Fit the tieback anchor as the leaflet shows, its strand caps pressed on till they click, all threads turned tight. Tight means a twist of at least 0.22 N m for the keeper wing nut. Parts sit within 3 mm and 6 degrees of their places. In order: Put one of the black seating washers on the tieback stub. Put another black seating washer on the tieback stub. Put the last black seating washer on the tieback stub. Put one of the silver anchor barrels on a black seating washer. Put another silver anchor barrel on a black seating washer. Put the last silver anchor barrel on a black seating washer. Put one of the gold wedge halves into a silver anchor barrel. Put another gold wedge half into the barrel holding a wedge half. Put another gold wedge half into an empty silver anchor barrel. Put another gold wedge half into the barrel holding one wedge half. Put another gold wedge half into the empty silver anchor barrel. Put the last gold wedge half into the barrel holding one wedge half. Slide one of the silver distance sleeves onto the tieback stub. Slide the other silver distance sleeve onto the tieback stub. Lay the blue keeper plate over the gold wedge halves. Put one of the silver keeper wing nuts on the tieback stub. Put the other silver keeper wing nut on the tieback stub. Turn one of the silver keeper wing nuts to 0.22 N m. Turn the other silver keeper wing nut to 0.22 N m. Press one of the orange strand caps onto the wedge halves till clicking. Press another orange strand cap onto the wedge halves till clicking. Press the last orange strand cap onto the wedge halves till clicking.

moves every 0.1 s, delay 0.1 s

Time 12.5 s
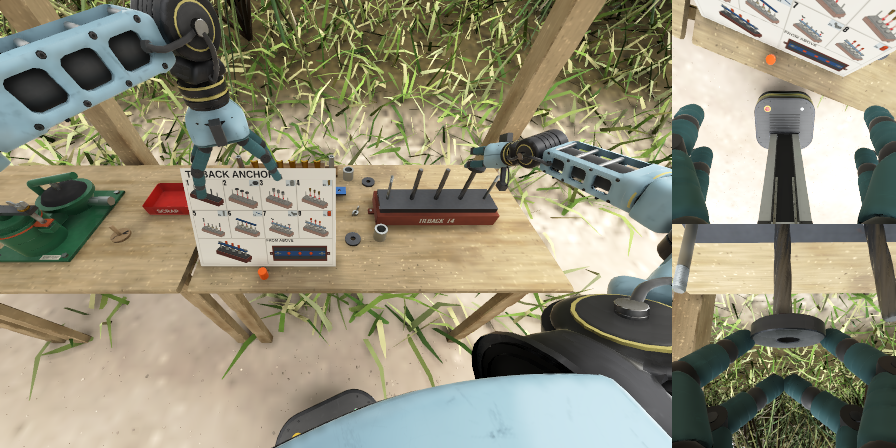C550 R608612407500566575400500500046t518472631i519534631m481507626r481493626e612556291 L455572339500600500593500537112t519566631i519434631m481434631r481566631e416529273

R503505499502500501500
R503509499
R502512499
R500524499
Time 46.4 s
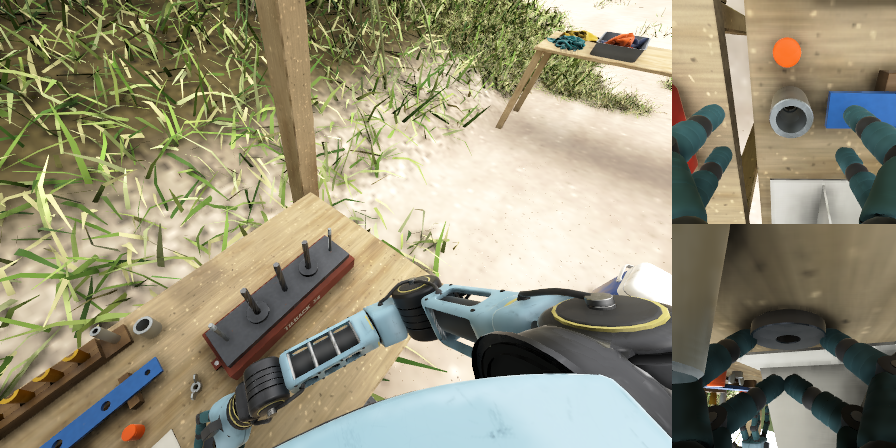C550 R438663244440571463552500415044t519473631i519533631m481507626r481493626e540610294 L321647201500600500569500573086t519551631i519449631m481450631r481550631e388562177

R501493500t500510498i500483497m500504502r500496502
R501492500t500507498i500488498m500509503r500491503
R501491500t500507499i500487498m500508503
R502489500
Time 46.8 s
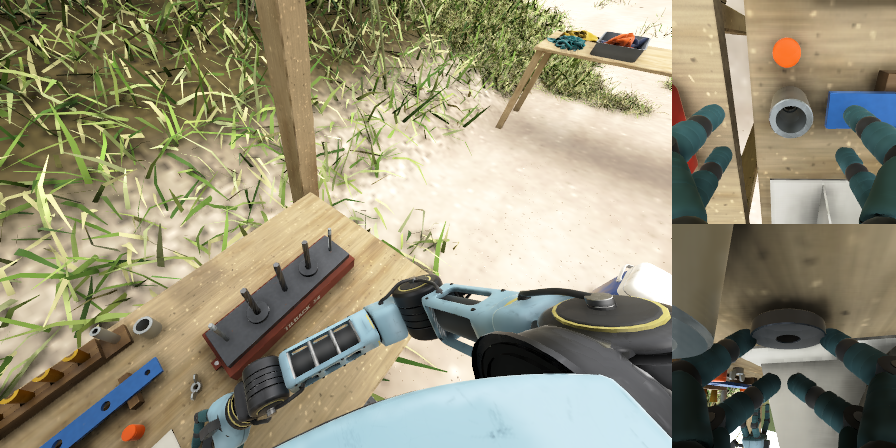C550 R437660245440571463552500415045t519472631i519534631m481513628r481486628e540609294 L321647201500600500569500573086t519551631i519449631m481450631r481550631e388562177

R502486499t500509498i500485497m500500501r500499500
R502483499t500511498i500483497m500497499r500503499
R501475499500502500500t500512497i500481496m500495498r500506498
R501466499500504500500t500513497i500478495m500494497r500507498e498496505
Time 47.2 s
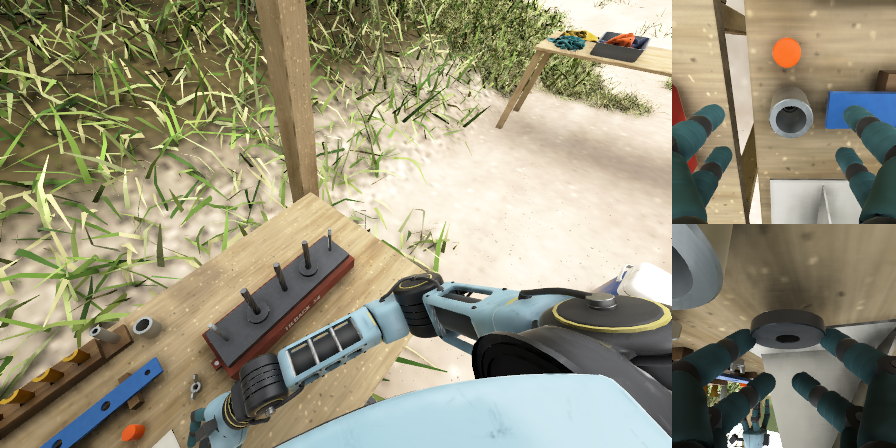C550 R438655245440571464552500415045t519472631i519533631m481512628r481487628e541609295 L321647200500600500569500573086t519551631i519449631m481450631r481550631e388562177

R501454499500506500500t500514496i500476494m500493497r500507497
R502444499500507500500t500515496i500475494
R503438503500508500500
R505438509500508500500i500477494
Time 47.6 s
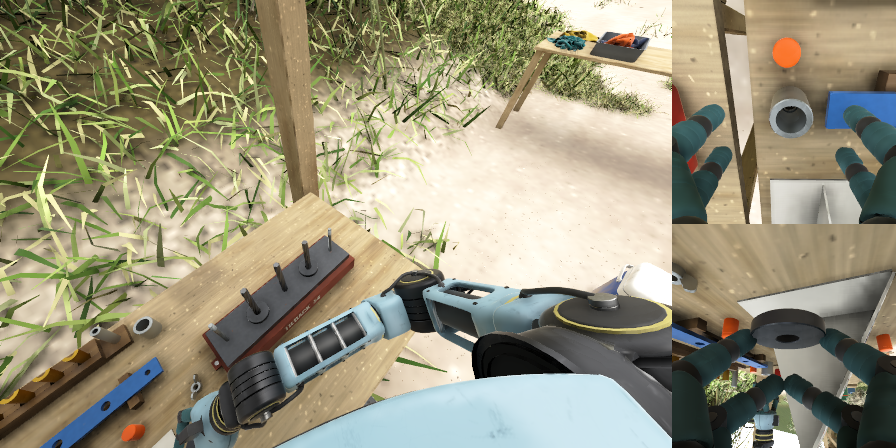C550 R438638245438572468545500411044t519473631i519533631m481507626r481493626e540608297 L321647201500600500569500573086t519551631i519449631m481450631r481550631e388562177

R509443521499508501500e499489514
R513451533500508501500
R517463545500509501500
R520474553500509500500
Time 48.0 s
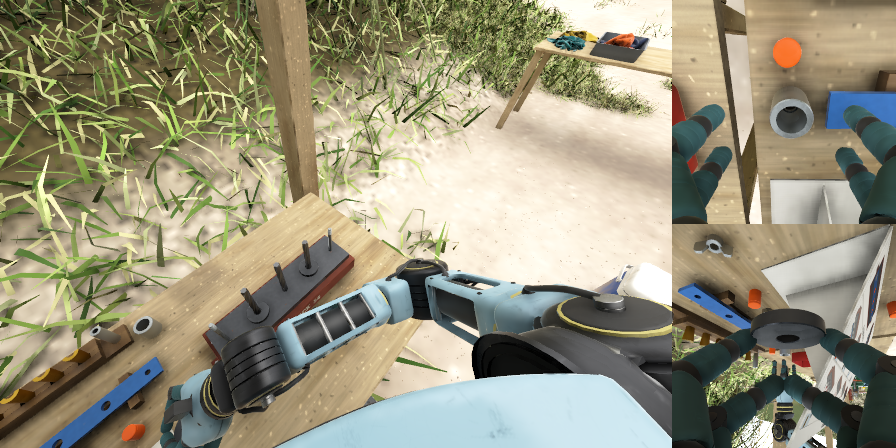C550 R441620255434571475536500407044t519473631i519533631m481507626r481493626e543604303 L321647201500600500569500573086t519551631i519449631m481450631r481550631e388562177

R522482557500509500500
R522486559500508500500
R522488560500508500500
R522489560500509500500
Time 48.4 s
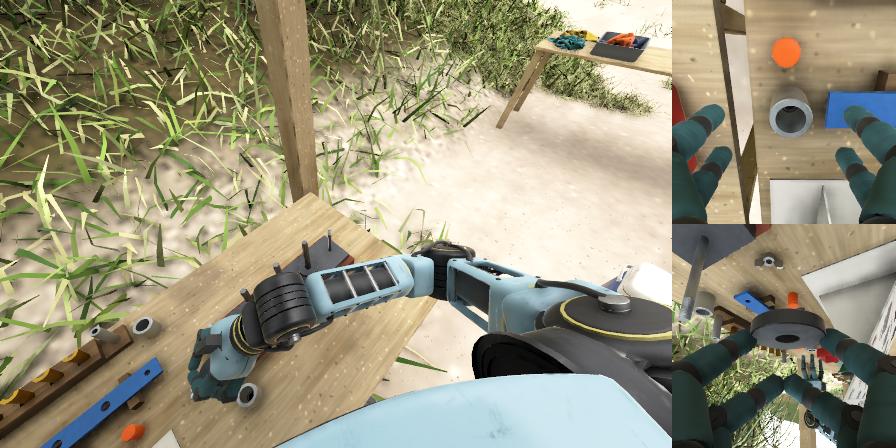C550 R448615275432571481527500404044t519473631i519533631m481507626r481493626e554599308 L321647200500600500569500573086t519551631i519449631m481450631r481550631e387562177

R522489560500509500500e534481512
R522489560500509500500
R522489560501509500500
R522488560501509500500
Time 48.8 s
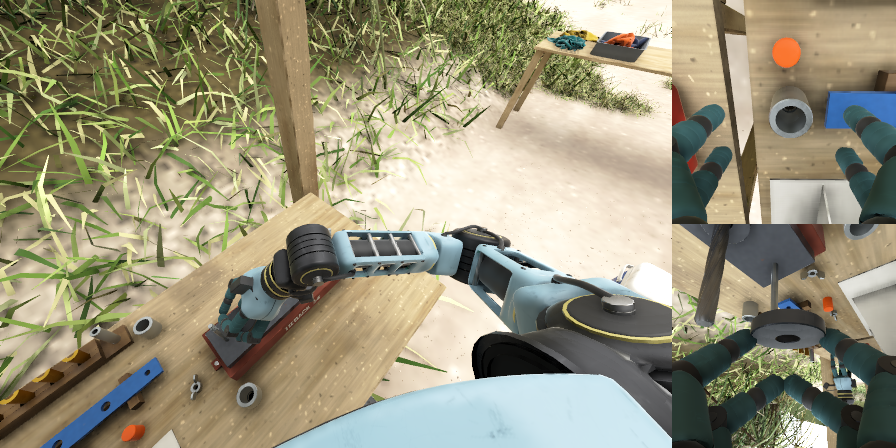C550 R455612295431571488517499401044t519473631i519533631m481507626r481493626e566594312 L321648200500600500569500573086t519551631i519449631m481450631r481550631e387562177

R522488558501508500500
R520490554500508500500
R518495546500507500500
R515501537500506500500
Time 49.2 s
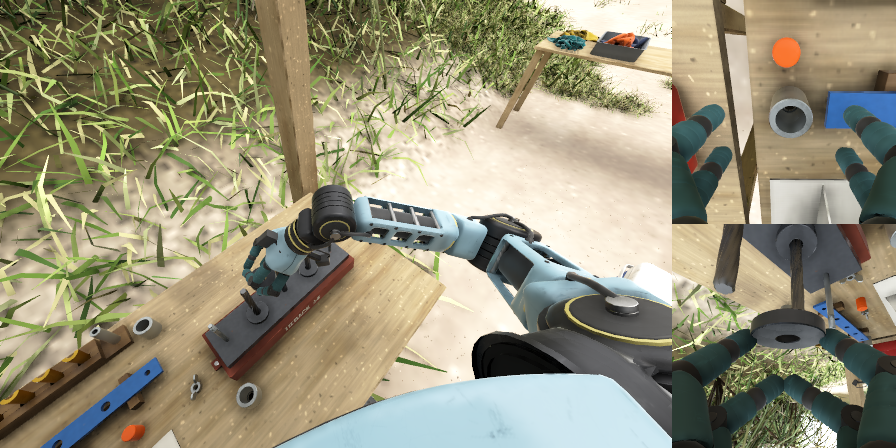C550 R461609314430571494508500400044t519473631i519533631m481507626r481493626e574589313 L321648200500600500569500573086t519551631i519449631m481450631r481550631e387562177

R510507524500505500500
R506511512
R503509504
R502505501501501500500
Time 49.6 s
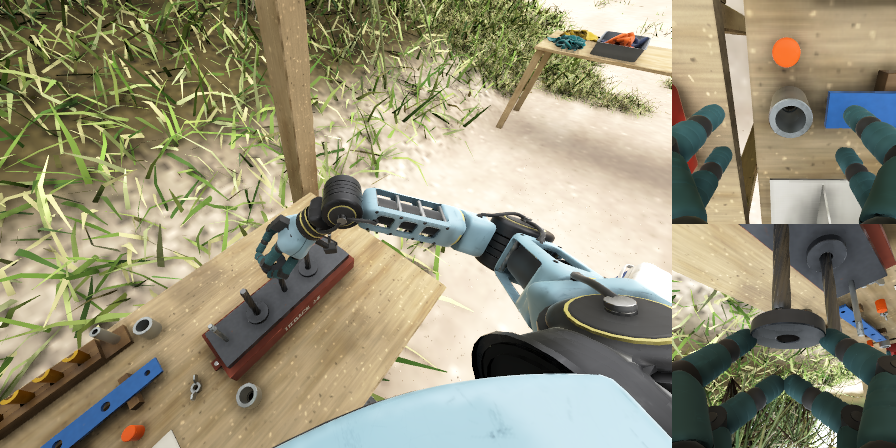C550 R464612321430571497503499400044t519473631i519533631m481507626r481493626e576588312 L321648200500600500569500573086t519551631i519449631m481450631r481550631e387562177

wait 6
R502499499
hold
hold
R502503501
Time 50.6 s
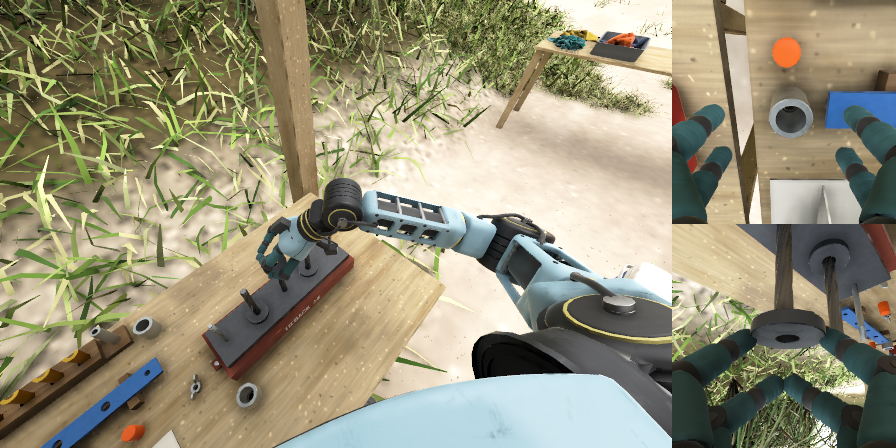C550 R464612321430571498503500400044t519473631i519533631m481507626r481493626e577589312 L321648200500600500569500573086t519551631i519449631m481450631r481550631e387562177

R502507502501500501500
R501511502
R501515500
R501527499501500500500
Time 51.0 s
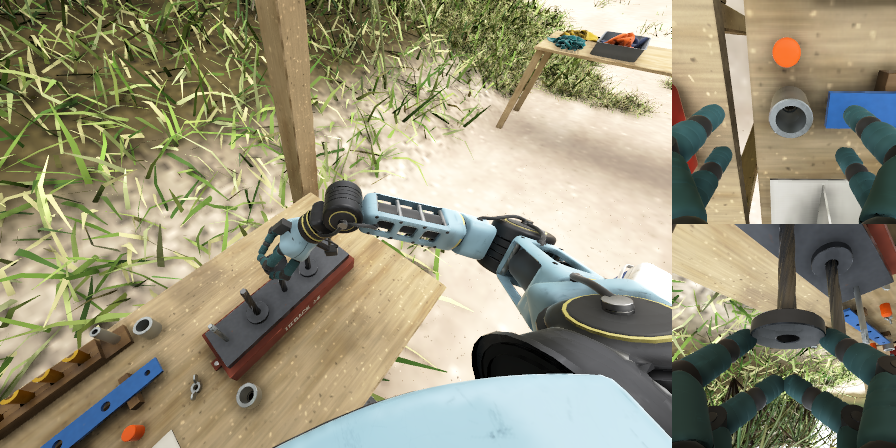C550 R464615322429571499503501400044t519473631i519533631m481507626r481493626e577590311 L321648200500600500569500573086t519551631i519449631m481450631r481550631e387562177

R502539499
R502549500
R502553500e500513490
R502550499
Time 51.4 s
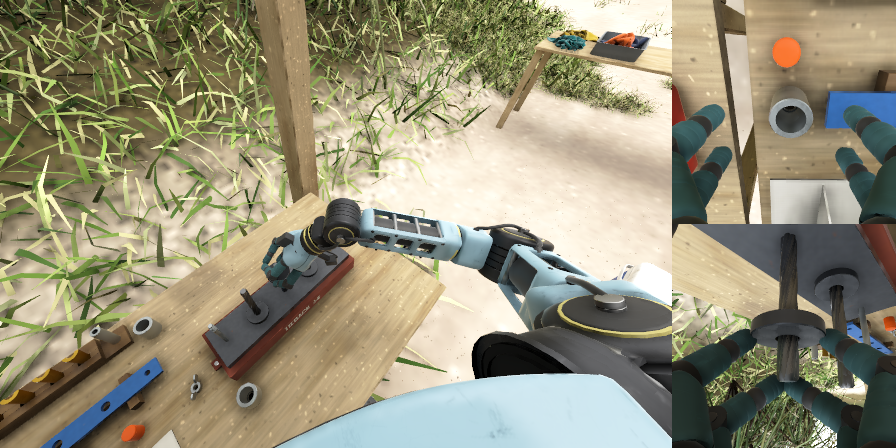C550 R464629322429571499503501400044t519473631i519533631m481507626r481493626e578594307 L321648200500600500569500573086t519551631i519449631m481450631r481550631e387562177

R501543499
R501533500
R502525500
R502514500
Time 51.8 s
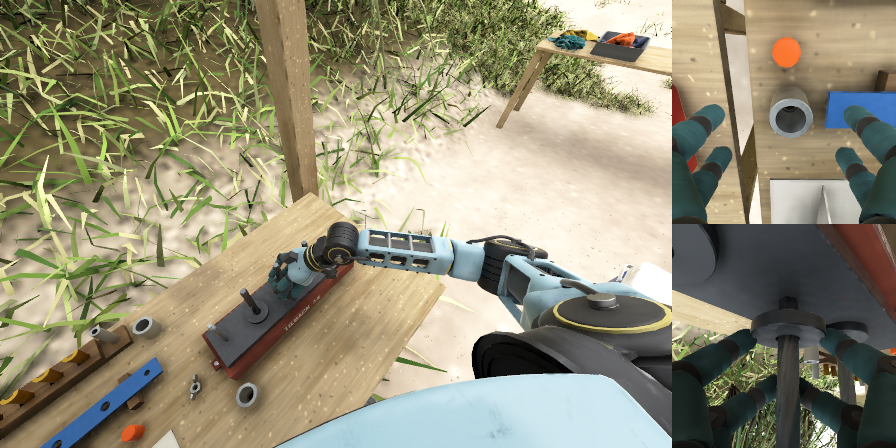C550 R464643322429571499503501400044t519473631i519533631m481507626r481493626e577597305 L321647200500600500569500573086t519551631i519449631m481450631r481550631e387562177

hold
R501501499
hold
hold
